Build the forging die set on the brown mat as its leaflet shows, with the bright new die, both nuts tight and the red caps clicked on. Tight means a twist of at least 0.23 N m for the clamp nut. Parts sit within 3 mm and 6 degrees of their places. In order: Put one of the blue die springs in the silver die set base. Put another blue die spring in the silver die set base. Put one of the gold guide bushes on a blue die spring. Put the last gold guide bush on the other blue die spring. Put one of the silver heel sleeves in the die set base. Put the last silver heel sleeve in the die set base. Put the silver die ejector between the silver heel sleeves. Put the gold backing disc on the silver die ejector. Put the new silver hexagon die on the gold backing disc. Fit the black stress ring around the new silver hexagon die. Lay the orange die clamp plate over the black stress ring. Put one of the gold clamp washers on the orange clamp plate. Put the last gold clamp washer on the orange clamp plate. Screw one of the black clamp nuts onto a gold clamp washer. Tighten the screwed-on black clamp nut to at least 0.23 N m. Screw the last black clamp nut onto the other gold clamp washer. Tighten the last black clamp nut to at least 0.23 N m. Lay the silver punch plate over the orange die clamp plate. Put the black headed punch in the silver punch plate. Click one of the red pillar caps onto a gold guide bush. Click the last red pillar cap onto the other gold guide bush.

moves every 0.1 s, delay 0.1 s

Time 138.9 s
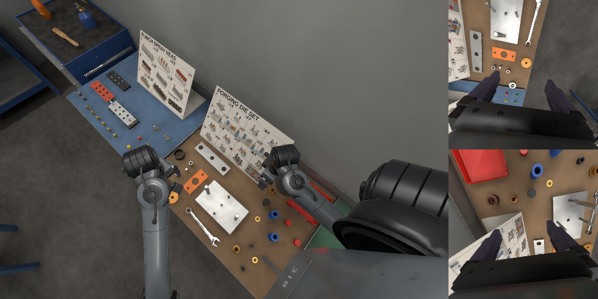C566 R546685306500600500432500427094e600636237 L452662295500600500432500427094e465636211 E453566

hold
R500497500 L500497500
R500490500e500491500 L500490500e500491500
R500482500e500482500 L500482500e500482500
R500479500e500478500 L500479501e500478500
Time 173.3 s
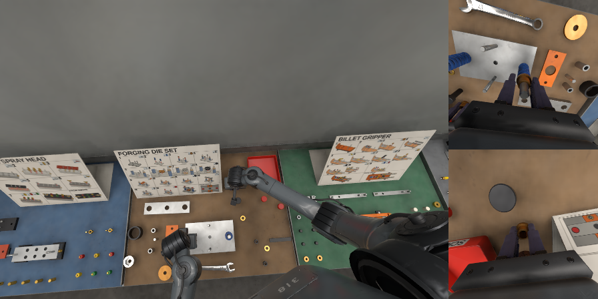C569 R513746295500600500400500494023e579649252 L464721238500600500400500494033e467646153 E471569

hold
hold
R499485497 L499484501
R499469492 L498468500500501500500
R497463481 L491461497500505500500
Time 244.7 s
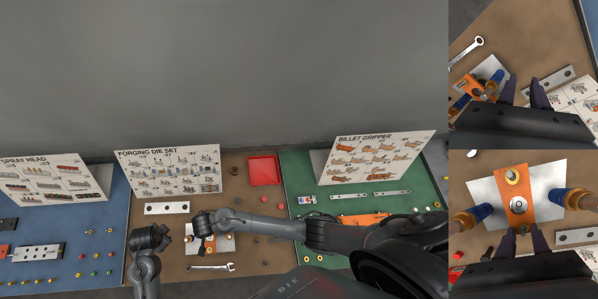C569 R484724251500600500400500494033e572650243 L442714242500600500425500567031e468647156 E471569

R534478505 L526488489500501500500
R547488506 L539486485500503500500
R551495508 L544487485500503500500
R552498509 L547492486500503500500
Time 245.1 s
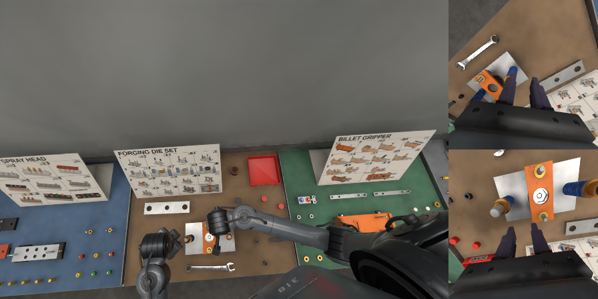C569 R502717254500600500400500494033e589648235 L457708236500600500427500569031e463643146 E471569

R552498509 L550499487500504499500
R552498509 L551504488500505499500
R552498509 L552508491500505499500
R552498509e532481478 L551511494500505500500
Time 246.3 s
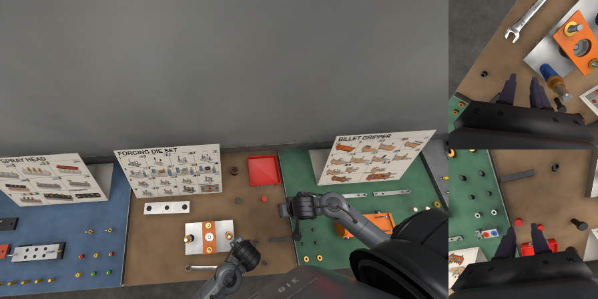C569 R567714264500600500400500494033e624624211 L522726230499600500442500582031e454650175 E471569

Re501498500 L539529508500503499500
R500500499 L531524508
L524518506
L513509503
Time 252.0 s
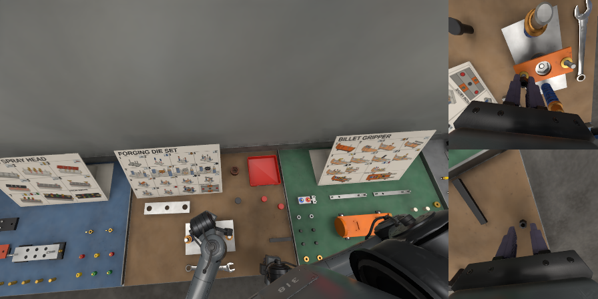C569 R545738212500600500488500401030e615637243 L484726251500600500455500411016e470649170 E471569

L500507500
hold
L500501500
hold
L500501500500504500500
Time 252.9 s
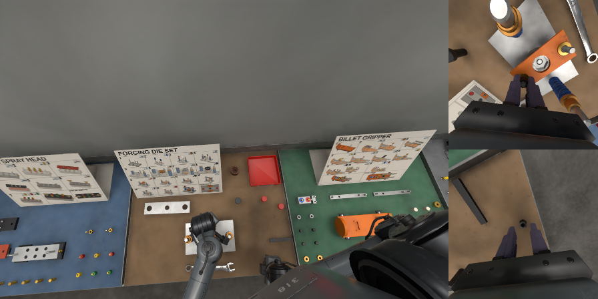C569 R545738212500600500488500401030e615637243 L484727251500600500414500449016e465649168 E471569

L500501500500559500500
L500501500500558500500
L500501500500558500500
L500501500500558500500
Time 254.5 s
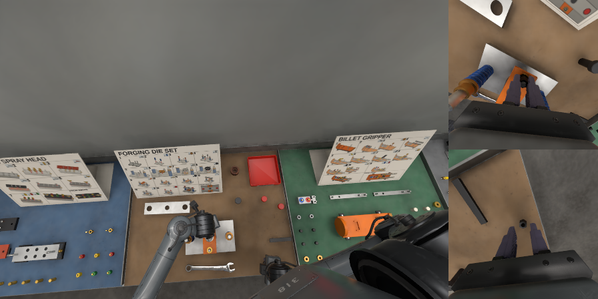C569 R545738212500600500488500401030e615637243 L484727251500600500599500516016e436647189 E471569

L500500500500558500500e477488530
L500500500500559500500
L500500500500558500500
L500500500500558500500e484485527
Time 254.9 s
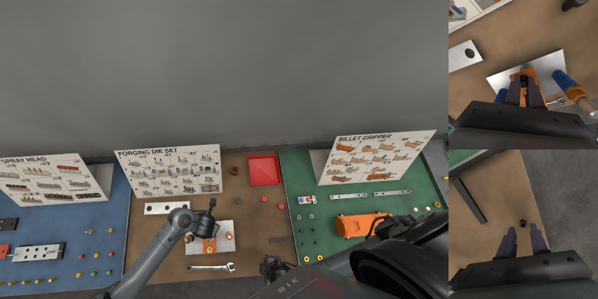C569 R545738212500600500488500401030e615637243 L484727251500600500575500434016e427641202 E471569

L500500501500558500500
L500500501500558500500
L500500501500557500500e490484525
L500500501500553500500
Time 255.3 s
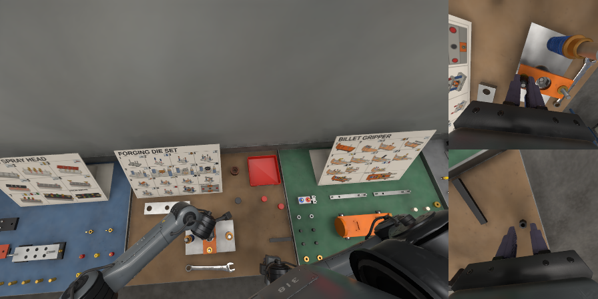C569 R545738212500600500488500401030e615637243 L484727251500600500498500400016e422634214 E471569

L500500500500533500500e495487519
L500500500500512500500
hold
hold
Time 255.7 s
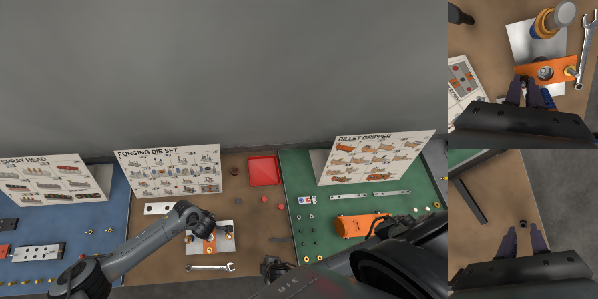C569 R545738212500600500488500401030e615637243 L484727251500600500468500405016e421630219 E471569

L501500500500498500510
L501500500500496500500e500497504
L501500500500494500500e499495507
L501500500500488500500
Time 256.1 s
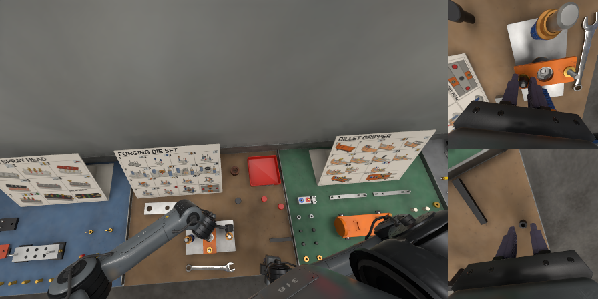C569 R545738212500600500488500401030e615637243 L484728251500600500473500404026e421629220 E471569

L500500500500470500500
L500500500500453500500
L500501500500446500500e508519472
L499501500500444500500
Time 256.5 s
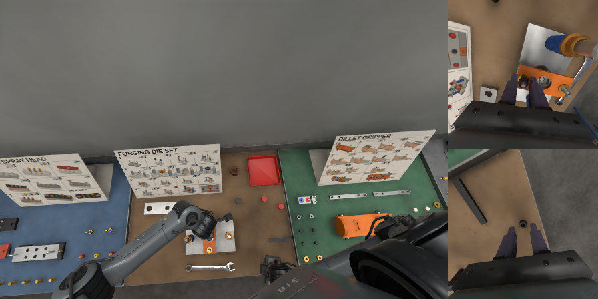C569 R545738212500600500488500401030e615637243 L484727252500600500533500406026e423635212 E471569

L499501498500444500500
L500500500500445501500e513515473
L501500501500445500500
L501500500500444500500
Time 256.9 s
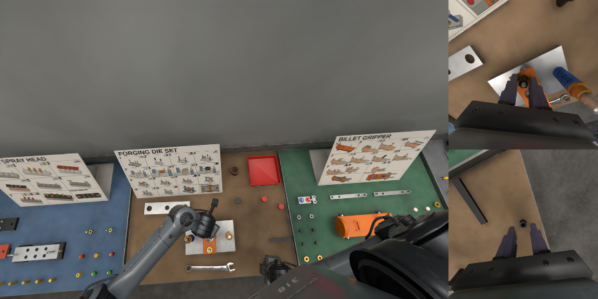C569 R545738212500600500488500401030e615637243 L484728251501600499593499463026e428642201 E471569

L499500500500444501500e519514471
L500500500501445501500
L500500500501445500500
L500500501500445500500
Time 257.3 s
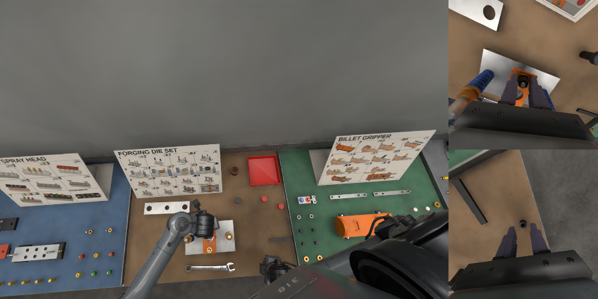C569 R545738212500600500488500401030e615637243 L484728251500600500589500546026e437647188 E471569

L501500500500445500500
L501500500500445501500
L500500500500444501500
L500499500501445500500
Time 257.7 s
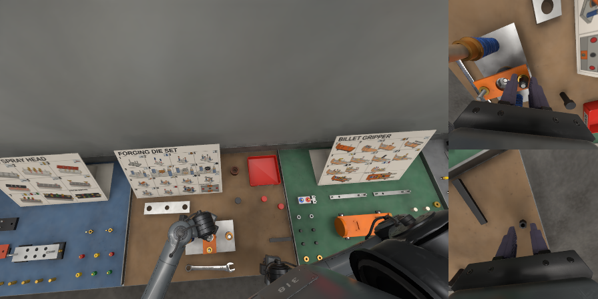C569 R545738212500600500488500401030e615637243 L484728251500600499524501597026e446649178 E471569

L500499500501445500500
L500500500500445500500
L500500501500445500500
L500500500500445501500
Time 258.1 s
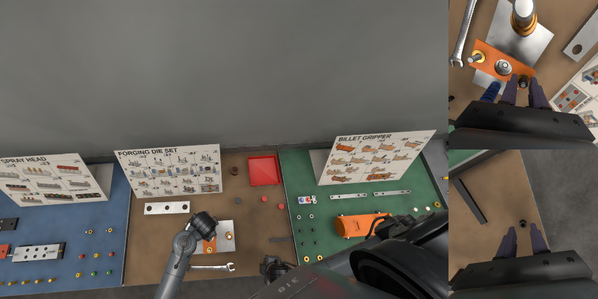C569 R545738212500600500488500401030e615637243 L484728251501600500443501582026e453650171 E471569

L500500500500445501500
L500500500500445500500
L500500500500445500500
L500500500500445501500
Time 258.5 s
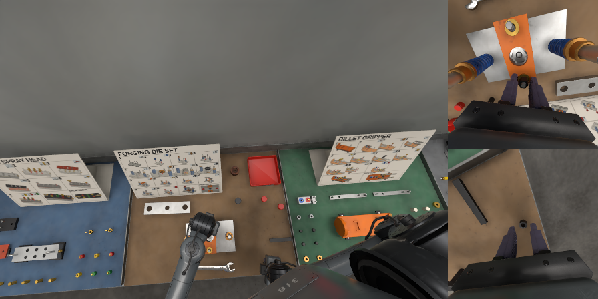C569 R545738212500600500488500401030e615637243 L484728251501600500401501511026e458649168 E471569

L500500500500445501500
L500500500500445501500
L500500500500445500500
L500500501500445500500
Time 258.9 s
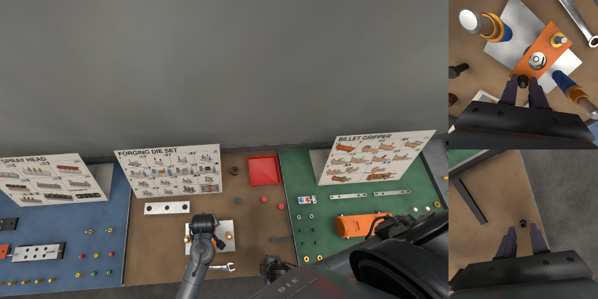C569 R545738212500600500488500401030e615637243 L484727251501600500426500433026e464649168 E471569

L500500500500445501500
L500500500500445501500
L500500500500445500500
L500500500500445500500
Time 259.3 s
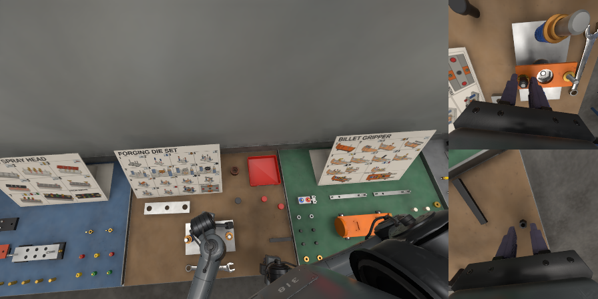C569 R545738212500600500488500401030e615637243 L484728251501600500502500400026e475649170 E471569

L500500500500445501500
L500500500499449501500e522495509
L500500500499469501500
L498500500500489501500
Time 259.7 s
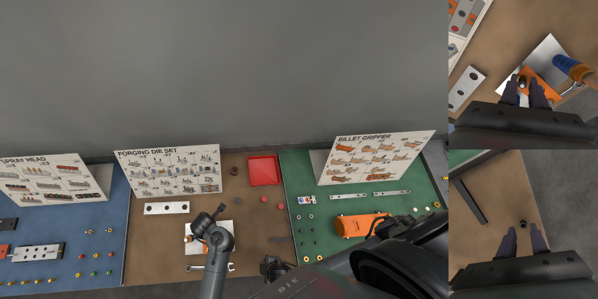C569 R545738212500600500488500401030e615637243 L484727251500600500565500424026e485646173 E471569

hold
hold
L500500501500502500474
L500500501500504500500
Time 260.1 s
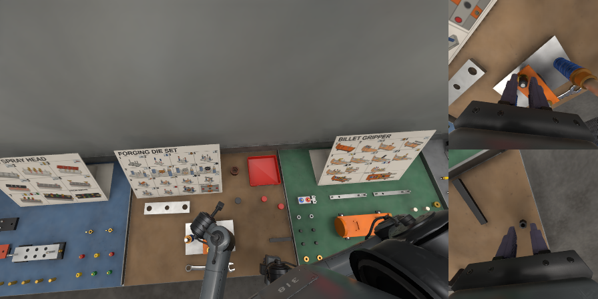C569 R545738212500600500488500401030e615637243 L484728251500600500566500425026e485646173 E471569

L500500500500507500500
L500500500500512500500
L500500500500529500500e478505493
L500500500500547500500
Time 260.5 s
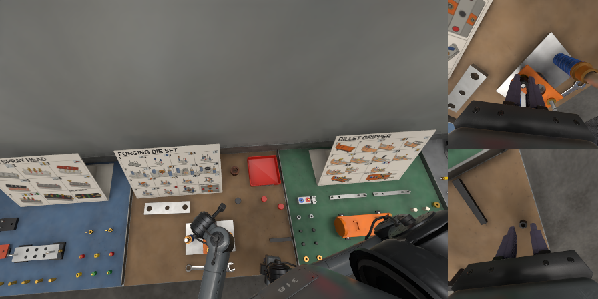C569 R545738212500600500488500401030e615637243 L484728251500600500546500411016e480648172 E471569

L500500500500555500500
L500500500500556500500
L500500500500556500500
L500500500500556500500
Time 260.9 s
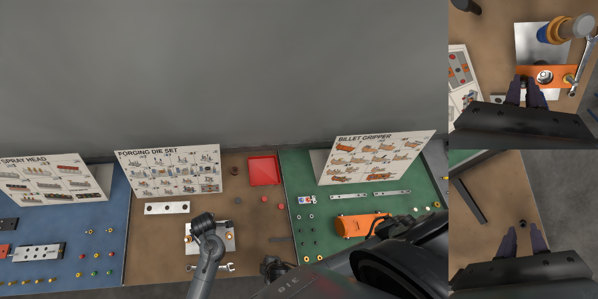C569 R545738212500600500488500401030e615637243 L484728251500600500464500407016e468649168 E471569

L500500500500556500500
L500500500500556500500
L500500500500556500500
L500500500500556500500
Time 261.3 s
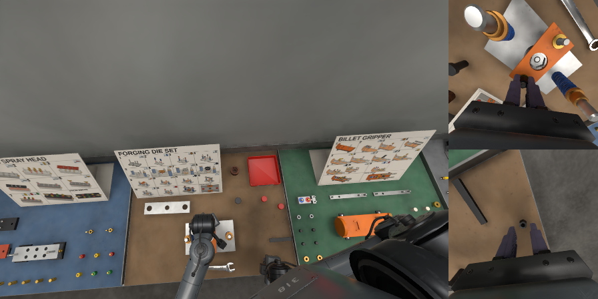C569 R545738212500600500488500401030e615637243 L484728251500600500406500465016e460649167 E471569

L500500500500556500500
L500500500500556500500
L500500500500556500500
L500500500500556500500
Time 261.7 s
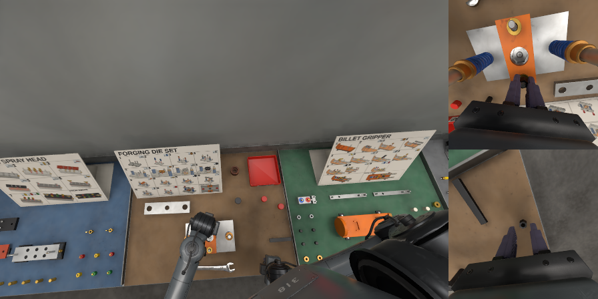C569 R545738212500600500488500401030e615637243 L484728251500600500412500547016e454649169 E471569

L500500500500556500500
L500500500500556500500
L500500500500556500500
L500500500500556500500
